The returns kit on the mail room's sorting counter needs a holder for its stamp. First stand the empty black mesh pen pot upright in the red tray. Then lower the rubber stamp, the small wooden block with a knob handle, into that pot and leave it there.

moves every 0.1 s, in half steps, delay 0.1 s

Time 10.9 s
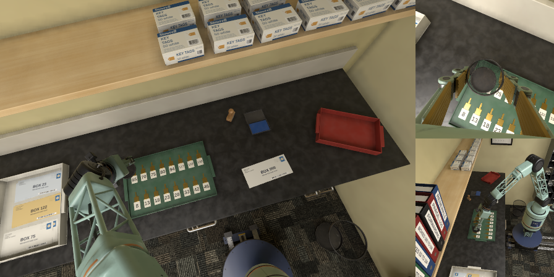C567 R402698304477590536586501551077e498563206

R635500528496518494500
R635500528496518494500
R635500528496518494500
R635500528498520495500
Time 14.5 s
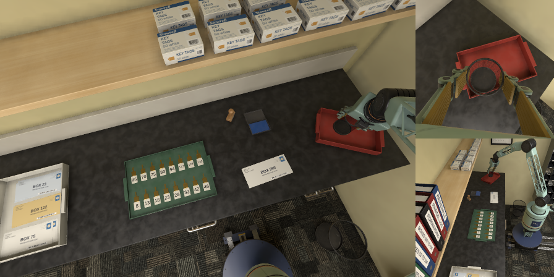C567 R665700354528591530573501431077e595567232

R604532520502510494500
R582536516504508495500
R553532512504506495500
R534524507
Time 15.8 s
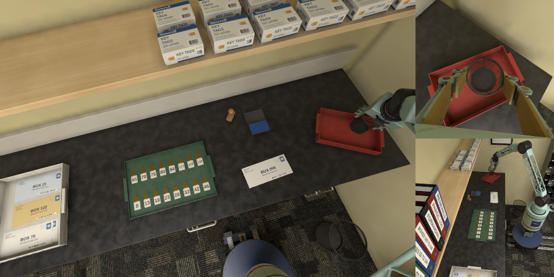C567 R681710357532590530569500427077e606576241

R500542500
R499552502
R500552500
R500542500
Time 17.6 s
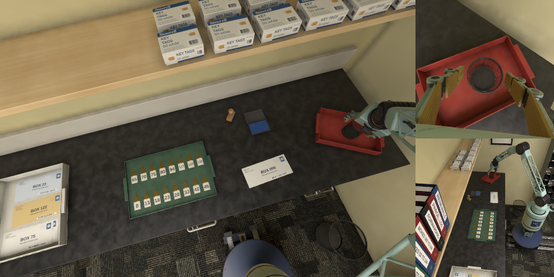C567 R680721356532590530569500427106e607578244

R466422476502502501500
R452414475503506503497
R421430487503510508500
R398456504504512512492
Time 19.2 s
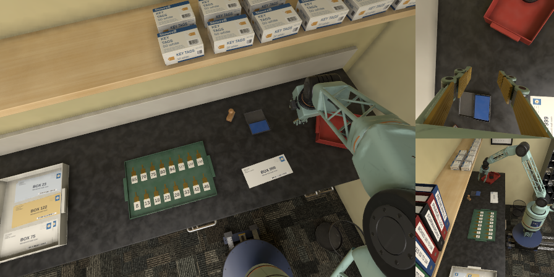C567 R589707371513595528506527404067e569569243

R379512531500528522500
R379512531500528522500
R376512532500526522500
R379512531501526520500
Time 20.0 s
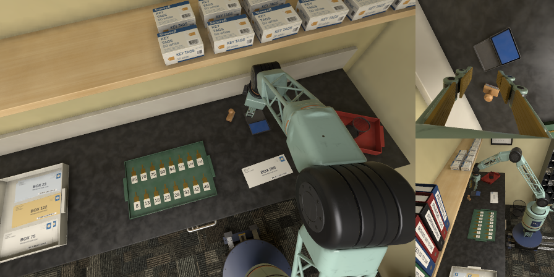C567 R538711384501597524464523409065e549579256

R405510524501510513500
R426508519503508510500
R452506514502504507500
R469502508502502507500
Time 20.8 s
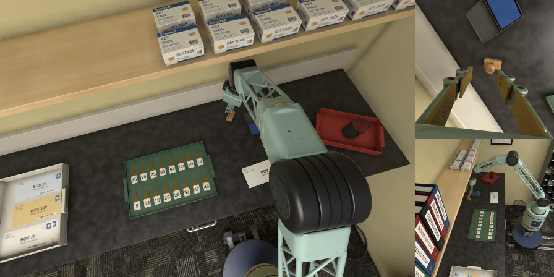C567 R523713388496597525458521412065e542583260

R500506500496500500497
R497514501488500498493
R497524503478500496500
R497530501470500495487
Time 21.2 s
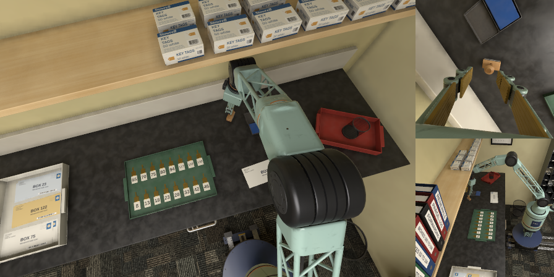C567 R522715388497598517458515410058e541588265

R500536500470500495500
R500538500475500497497
R500532500485500499500
R500524500
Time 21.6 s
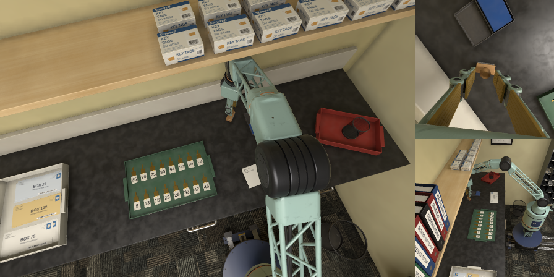C567 R522723388500600500458500409048e540601277

R498512499
R500504500
hold
hold
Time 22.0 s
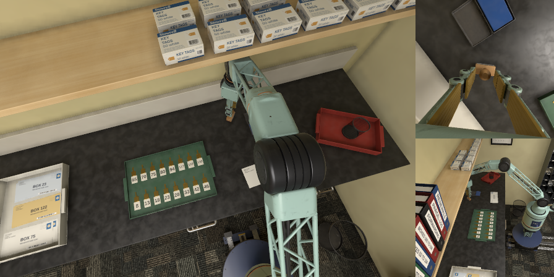C567 R522724388500600500458500409048e540602277

R500500500500500500470
hold
hold
hold
hold
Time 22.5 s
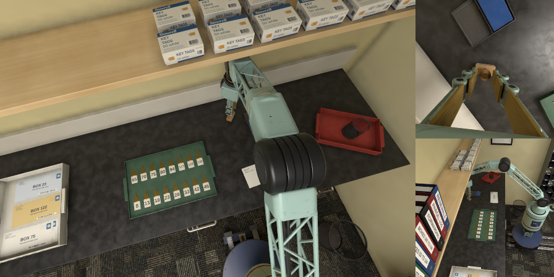C567 R522724388500600500458500409029e540602277

hold
R501498498
R501494492
R505488482
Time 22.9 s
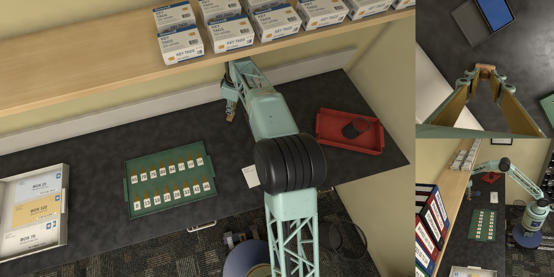C567 R522723387500600500458500409028e540601277

R509476465501498498500
R515462450503498499500
R519448428503496499500
R528440416503494499500
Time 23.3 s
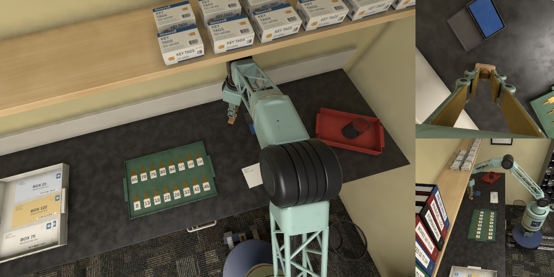C567 R526715374500600503461503408028e542589266

R544440412503496499500
R566448416
R588460427498502499500
R603472439501504498500
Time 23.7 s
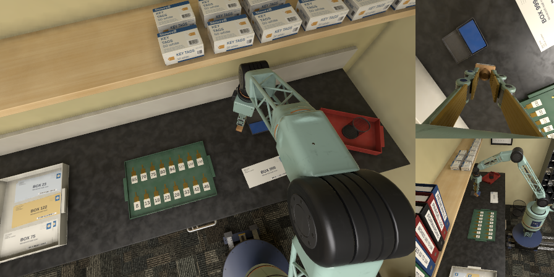C567 R541705357500600507461507408028e549572246

R611480450501504496500
R615484456501504496500
R618488460502506494500
R618490460504506495500
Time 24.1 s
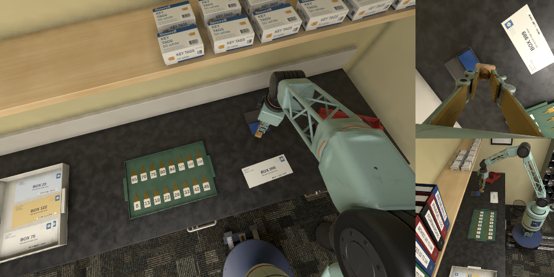C567 R565702347501599511458510410028e560564235

R618490460505506493500
R618488460505506493500
R618488460505506493500
R620488460505508493500
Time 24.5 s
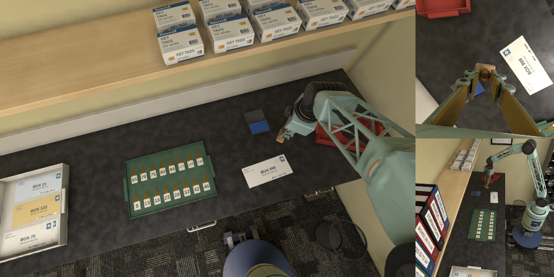C567 R590699338503599516455516412028e570558224

R618490460505508493500
R618490460505508491500
R620488460505508491500
R618488460504508491500
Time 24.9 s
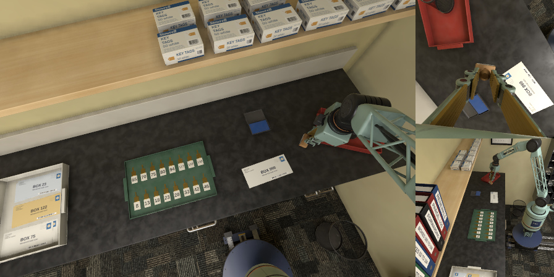C567 R615697329507598521451521416028e578555215

R619490462504508491500
R621490465503508493500
R623490470503508493500
R624490479504508491500
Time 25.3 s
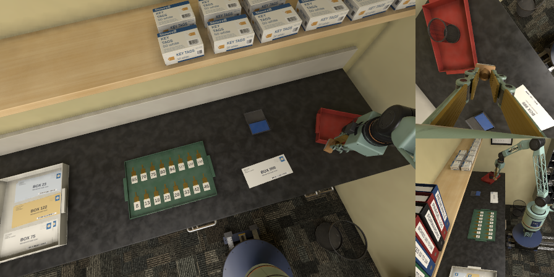C567 R641695321511597524447526419028e586554210

R624492496504508491500
R623494515504506491500
R611498547504502491500
R593500576505498491500
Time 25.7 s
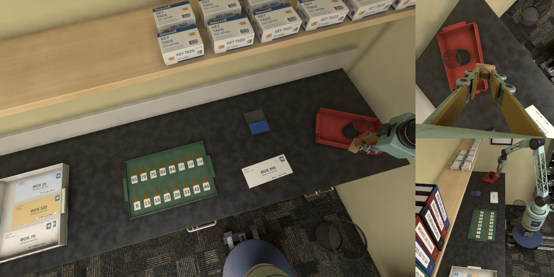C567 R665693327514596526446529421028e596558214

R572504598505496491500
R555504602505494491500
R540504592507494492500
R530504573507494494500
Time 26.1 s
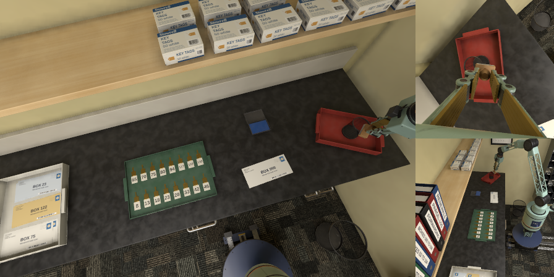C567 R675694344516595526450531419028e605568228

R521502551
R513500533
R504500517
hold
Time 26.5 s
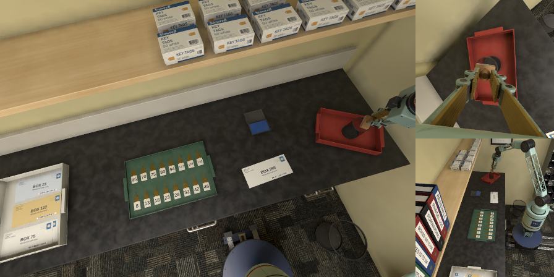C567 R678694352517594529452533419028e607571233

hold
hold
R500510504
R500522506
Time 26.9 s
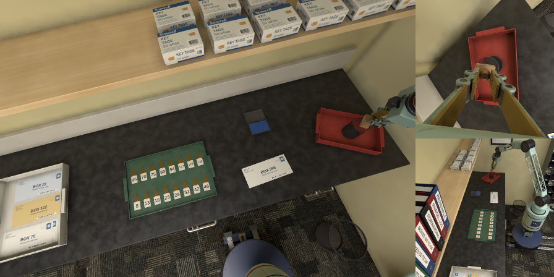C567 R678696352517594529452534419028e607571233

R500526506
R501518503500500500500
R501510498497500501500
R501506498494500504500
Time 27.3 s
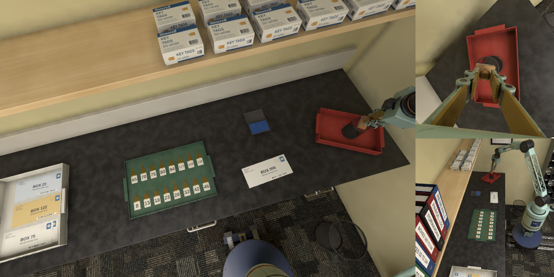C567 R678699353517594528452533419028e608573235

R501502503491500507500
R502502505486500508500
R505506510481500510500
R508504514479500511500
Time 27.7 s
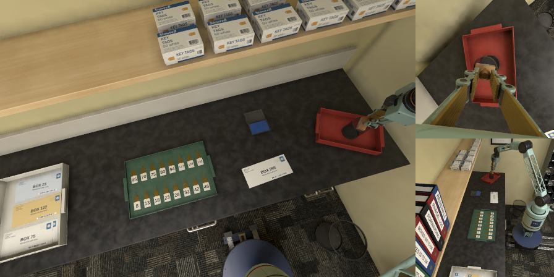C567 R679700354512597519450522416028e612579241

R510508514478500513500
R510512514478500513500
R510518514480500512500
R506524513486500510500
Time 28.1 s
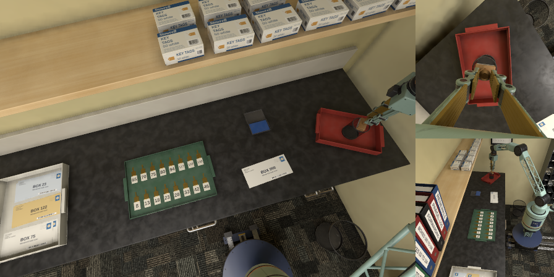C567 R681702357502600503449504414028e620592254

R504534506492500505500
R501542503
R500548500
R498550499
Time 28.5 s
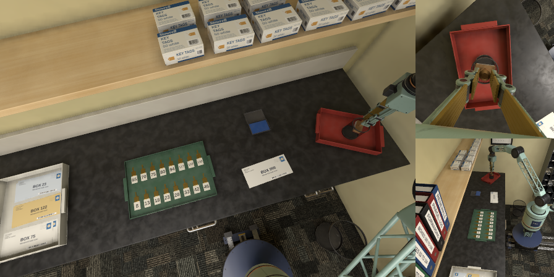C567 R681712357500600499449499414028e623599259

R500546500
R500538500
R500522500
R500512500
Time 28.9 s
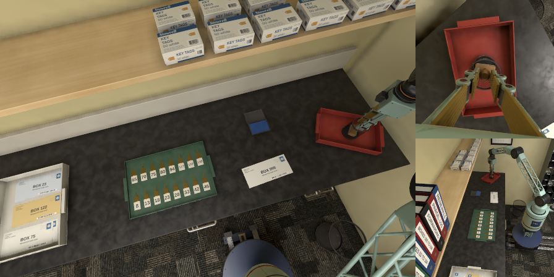C567 R681719357500600500449500414028e623601260

R500504500
R500502500
hold
hold
R500500500500500500510
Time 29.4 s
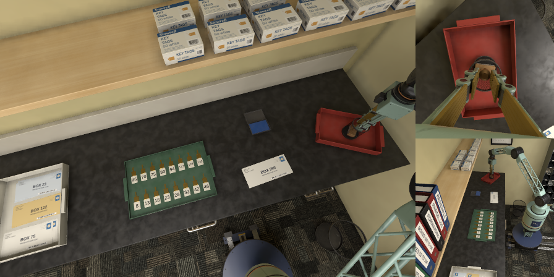C567 R681719357500600500449500414028e623601260

R500500500500500500505
hold
hold
hold
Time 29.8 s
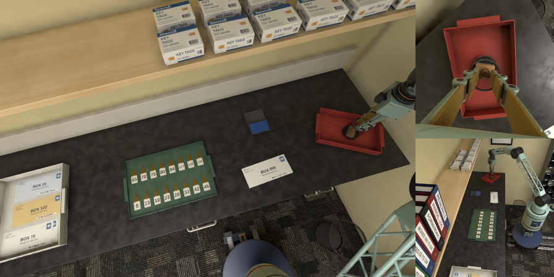C567 R681719357500600500449500414033e623601260

hold
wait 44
R500494500
R500486500
R500470500
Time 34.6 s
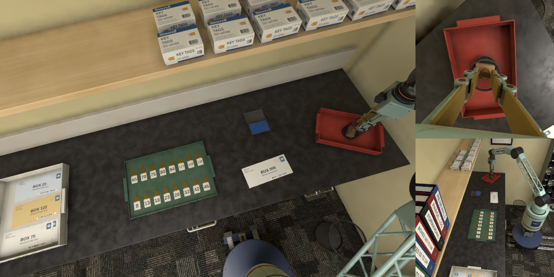C567 R681718357500600500449500414034e623600260

R500454500
R497442492505500498500
R487440478514500492500
R481436465519500490540
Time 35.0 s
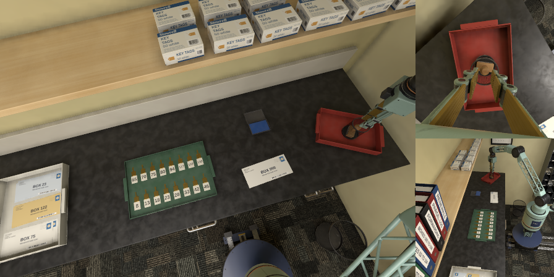C567 R679705354504600506449507414034e619592254

R476444457522500487540
R475456452524500488540
R469460447524500488540
R471462446521500489540
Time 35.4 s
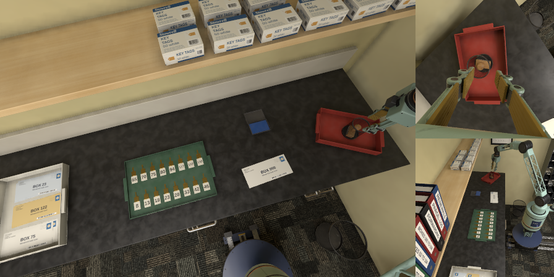C567 R674696344513596524451527417077e608571233

R471464448519500490540
R478470457514500492540
R485480471506500496540
R492494486500500500540
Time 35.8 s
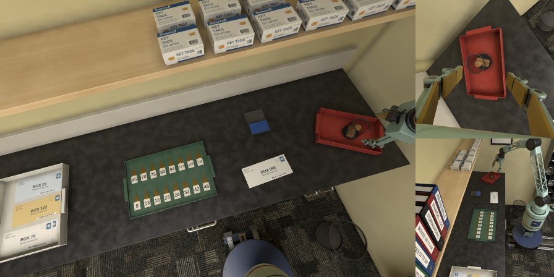C567 R669690336519592534453538421134e599560217

R497500497497500501540
R499500502497500501535
hold
hold
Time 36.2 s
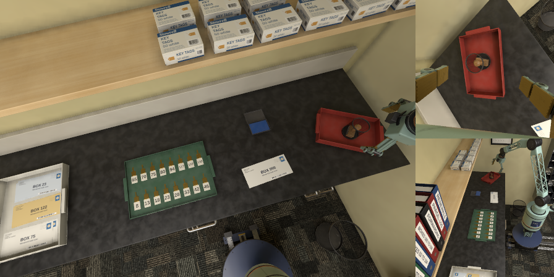C567 R669690336518593533453537420176e599560217

hold
hold
hold
hold
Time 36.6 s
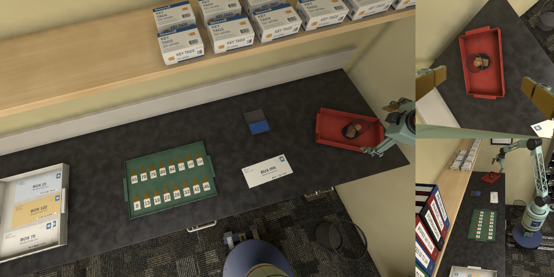C567 R669690336518593533453537420176e599560217

hold
hold
hold
hold
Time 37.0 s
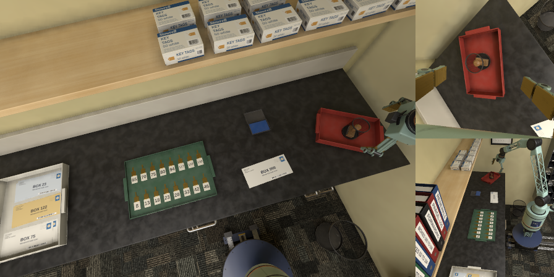C567 R669690336518593533453537420176e599560217

done
